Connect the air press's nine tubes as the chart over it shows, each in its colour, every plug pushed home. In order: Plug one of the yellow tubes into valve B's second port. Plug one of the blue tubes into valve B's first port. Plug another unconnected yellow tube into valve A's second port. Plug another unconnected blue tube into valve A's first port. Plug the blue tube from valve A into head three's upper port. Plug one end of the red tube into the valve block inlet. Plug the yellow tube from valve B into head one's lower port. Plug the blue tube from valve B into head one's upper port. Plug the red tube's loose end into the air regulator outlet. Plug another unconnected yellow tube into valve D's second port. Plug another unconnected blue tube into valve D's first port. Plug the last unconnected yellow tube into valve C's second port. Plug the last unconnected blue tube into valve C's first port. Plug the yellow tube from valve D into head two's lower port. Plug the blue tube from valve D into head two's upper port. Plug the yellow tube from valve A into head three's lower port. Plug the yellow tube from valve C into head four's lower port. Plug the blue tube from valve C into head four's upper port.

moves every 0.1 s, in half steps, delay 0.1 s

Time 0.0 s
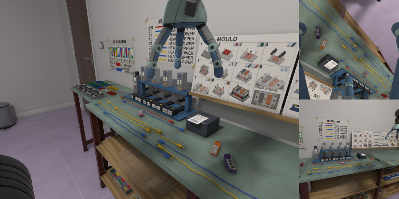C520 R517516347500600500415500553142t500418647i571541647m429541647e450455292

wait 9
R500504500t500501500i499500500m501500500
R500520500t500512500i490494500m510494500
R500532500
R500524500t500510499i491495499m509495499
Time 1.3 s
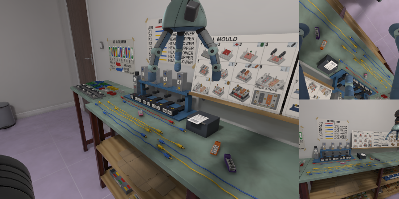C520 R517520347500600500415500553125t500429647i561535647m439535647e450455292

Rt500506499i491495499m509495499
Rt500505500i490494500m510495500
Rt500505500i490494500m510494500
Rt500506500i489494500m511494500
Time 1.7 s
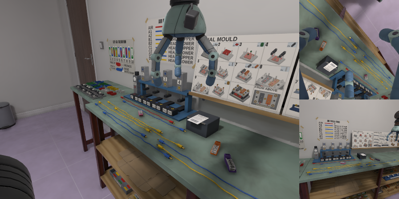C520 R517521347500600500415500553105t500436647i551529647m449530647e450455292

Rt500508500i490494500m510494500
Rt500509500i490494499m510494499 B500501500
Rt500509500i490494495m510494495 B502503498
Rt500509500i490494491m510494491 B504506496
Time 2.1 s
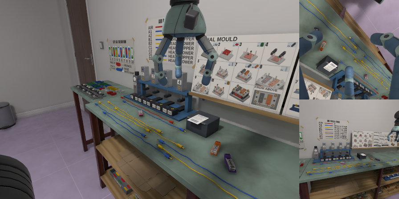C520 R517521347500600501415500553078t500446646i538522645m462522645e450455293

Rt500508500i488493488m512493488 B507510495
Rt500512495i490494491m510494491 B509515493
Rt500512491i491495495m509495495 B511518491
Rt500512489i492495498m508495498 B513521489
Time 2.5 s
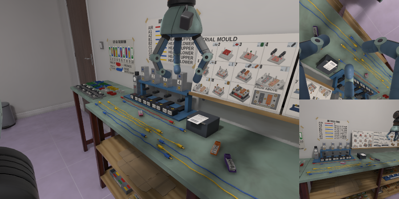C520 R515521352500600501417500555048t500461642i525514633m475514633e447455299

Rt500512491i491495499m509494499 B514524487
Rt500509495i495498500m504497500 B516527486
Rt500507498i496498500m504498500 B518529485
Rt500505499 B520531483
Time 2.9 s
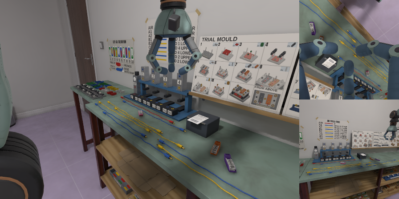C520 R511521363500600501419500559027t500474633i517510633m483509633e442455312

Rt500504500 B521533482
Rt500508500i499499500 B522535482
Rt500506498i495497497m505497497 B523537481
Rt500503500i499500500m501500500 B523537480
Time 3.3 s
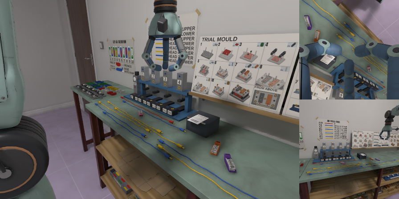C520 R508521376500600500423500564017t500482632i513508631m486508631e435455329

Rt500504497i493496496m507496496 B523537480
Rt500501501i502501502m498501502 B524538480
Ri503501502 B524537481
Rm496502502 B523537481
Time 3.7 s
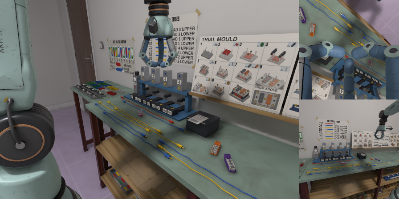C520 R505521391500600500427500568017t500483632i514508632m486508632e430455347

B522536481
B522535481
B521533483
B519531484
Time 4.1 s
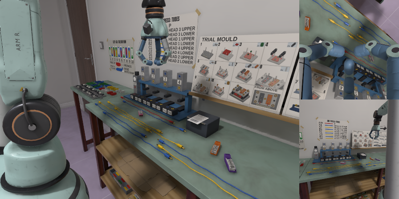C520 R503521402500600500430500572019t500483633i515508633m485509632e425455365

B518528485
B517526486
B514523488
B512521489
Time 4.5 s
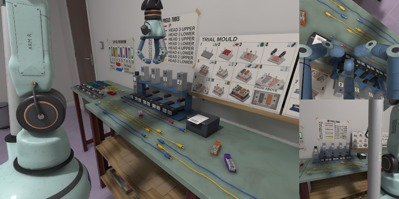C520 R502521413500600500434500575019t500483633i515508633m485509632e423455379

B510517491
B508513493
B506510495
B504507496
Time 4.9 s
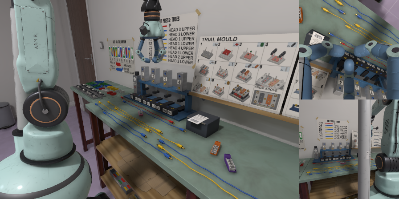C520 R501521418500600500435500576019t500483633i515508633m485509632e421455386

hold
hold
hold
R509510524502506502500
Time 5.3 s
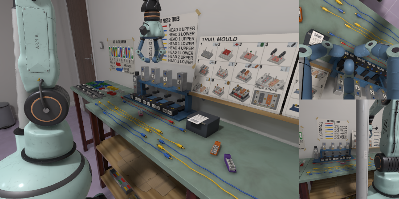C520 R501521418500600500435500576019t500483633i515508633m485509632e421455387

R518520555504516504500
R529532579508526506500
R532540595510536510500
R526544605513546514500
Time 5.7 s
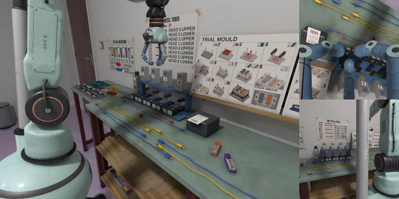C520 R507527434496600505451493587019t500483633i515508633m485509632e433457392

R520548609513552515500
R510548604513556519500
R500546596511558522500
R488544587507556522500
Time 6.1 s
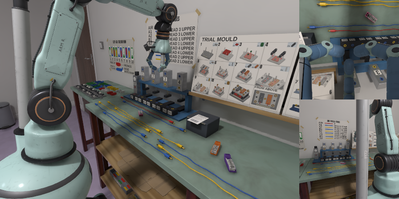C520 R509537457486598517492482598019t500483633i515508633m485509632e446462401

R475544579505556524500
R463542572503558526500
R456538562499556526500
R450538556497556526500
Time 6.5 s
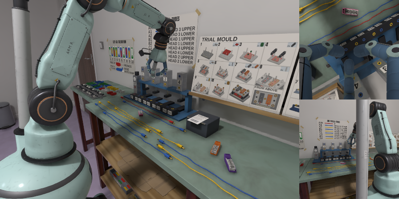C520 R501546474477594525537485592019t500483633i515508633m485509632e450465407

R446538550495556528500
R444538544493554528500
R442538540491554528500
R439538534489554528500
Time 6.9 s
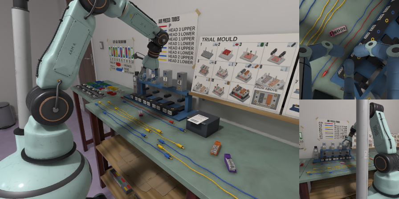C520 R487556485468589532576504565019t500483633i515508633m485509632e450467410

R437538531487552529500
R435536529485550529500
R433536527483550529500
R429540525481552529500
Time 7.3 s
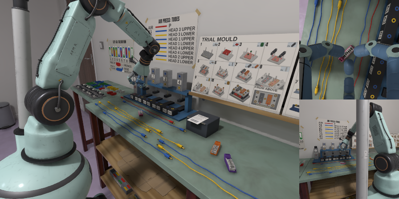C520 R474563491463586534590525534019t500483633i515508633m485509632e448467413

R427544523479552529500
R431548521479550527500
R433558523477550525500
R433572525475550525500
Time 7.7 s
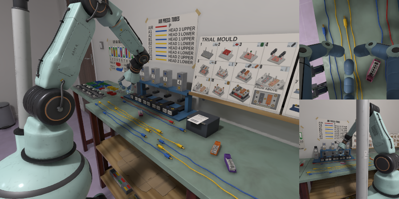C520 R459574496459584535588547492019t500483633i515508633m485509632e447469418

R439580525477548525500
R451584524479542521500
R465584519481534517500
R477570515486524513500
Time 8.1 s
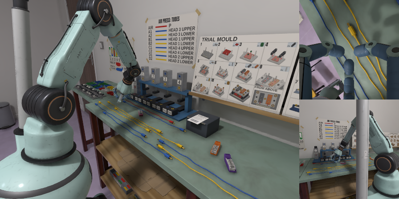C520 R448592501456583534571555457019t500483633i515508633m485509632e449476429

R486552513492516508500
R492528506496508504500
R498510502498504500500
hold
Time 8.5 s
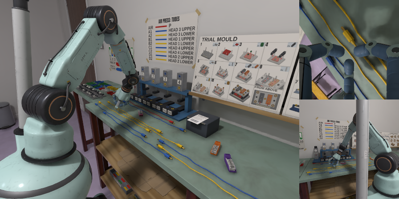C520 R446600503456583534565556449019t500483633i515508633m485509632e451480433

hold
R496506502502508500500
R492512508502516502500
R492512510502520502500
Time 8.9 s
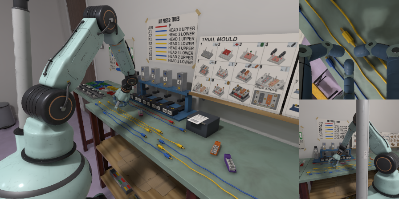C520 R445601504457582537562557446019t500483633i515508633m485509632e450480433

R492514508502520500500
R492514508502518500500
R492514510500518500500
R492516512500512500500
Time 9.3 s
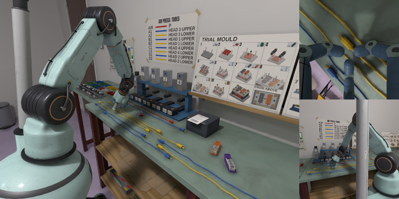C520 R444604506463582544553557438019t500483633i515508633m485509632e449481435

R490518512
R494516508
R498514502
R500508500
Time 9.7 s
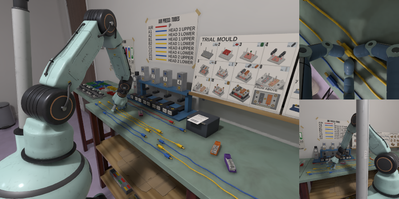C520 R442607507464582545552557437018t500483633i515507632m485508632e449483437

Ri500502501
Rt500506500i496500501m504499501
R498506502
Rt500505500i496499501
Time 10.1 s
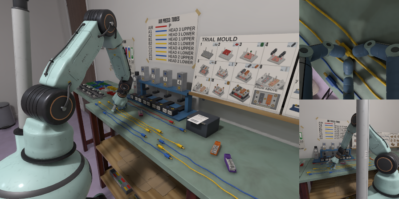C520 R442607507464582545552557437013t500486633i513506632m486506632e449483437

Rt500499499i495499500m505499500
Rt500499500i499501500m505498500
Rt500499500i500501500m505498500
Rt500502499i497500498m503500498
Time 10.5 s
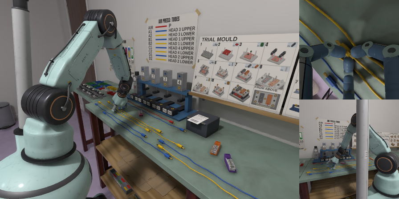C520 R442607507464582545552557437010t500485633i512505632m490505633e449483437

Rt500504498i494498497m505499496
R500502502
R500494502
R498480502
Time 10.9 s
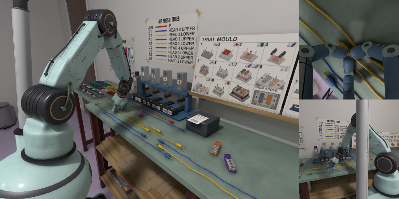C520 R442607507464582544552557437007t500488631i510504632m490504632e449483437

R498462502t500502499i494499497m505498497
R500464500i494498497m505498497
R500480500t500502499i494498496m506497496
R500496500t500503499i493497496m507497496
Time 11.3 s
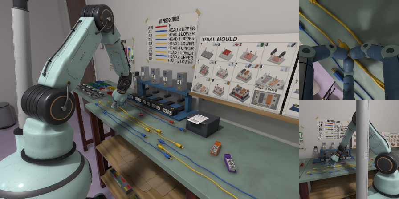C520 R442601508464582545552557437005t500489630i510504632m491504632e447479433

Ri492497495m508497495
Rt500504498i491496494m509496494
R502488500t500504498i490496493m510495493
R502466500500498500500t500504499i489496493m511496493
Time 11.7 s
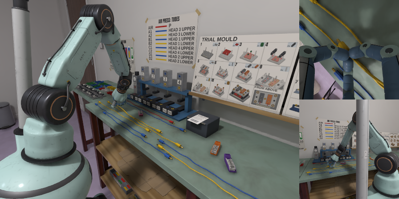C520 R442600508464582545552557437002t500492629i509503632m491503632e447478433

R506446502498490496500i489496492m511496492
R512434504494480488500t500504498i488495491m512495491
R522430505489472482500t500505497i487495490m513494490
R534428507487466475500
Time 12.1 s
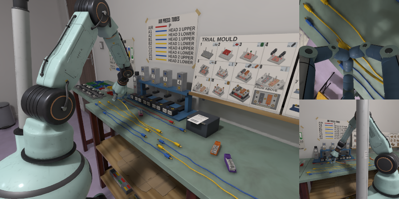C520 R445586508465586536565550443002t500492629i509503632m491503632e444473427

R546436508485462469500
R554444508485458465500
R560454510484456461500
R562464509484458459500
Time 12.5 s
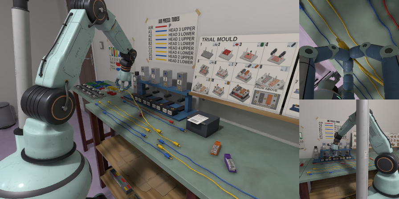C520 R457574509481596518589525462001t500493629i509503632m491503632e442472427

R562474509486460457500
R563482511490460454500
R565488511492460452500
R562494509494462452500
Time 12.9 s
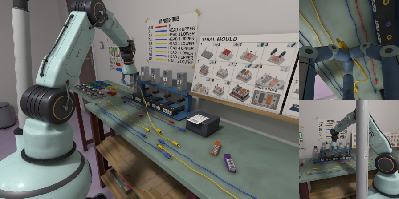C520 R472569511510599508599491490001t500493629i509503632m491503632e441474430

R567500511496462452500
R569510513498462450500
R567522513500462452500
R563534515502464454500
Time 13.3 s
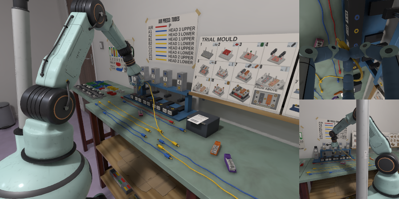C520 R488570514541590514589457517001t500493629i509503632m491503632e440475432

R555546518504470460500
R543556518505474468500
R531558515503478476500
R518552511501486486500
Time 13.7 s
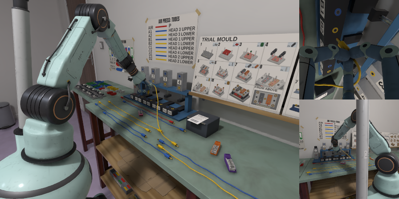C520 R498580518558577526571436531001t500493629i509503632m491503632e443479436

R510538508502494492500
hold
hold
hold
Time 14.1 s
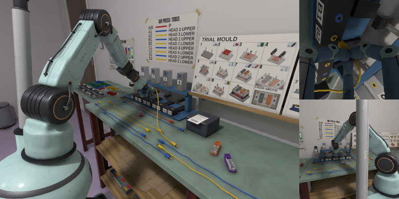C520 R500585519560575528567434532001t500493629i509503632m491503632e444482439

hold
R500502500
hold
hold
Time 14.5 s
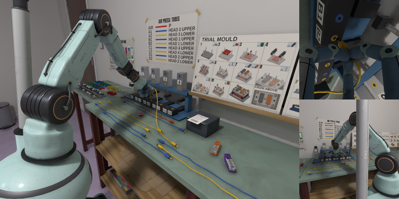C520 R500585519560575528567434532001t500493629i509503632m491503632e444482439

hold
R502502498
R504504498500500496500
R504506496500500494500
R502508496500500494500
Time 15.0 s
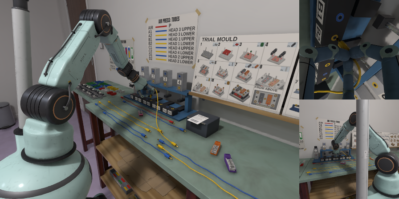C520 R501586518562573528566432532001t500493629i509503632m491503632e444482440

R502508496
R502508498
R500510498
R500510500
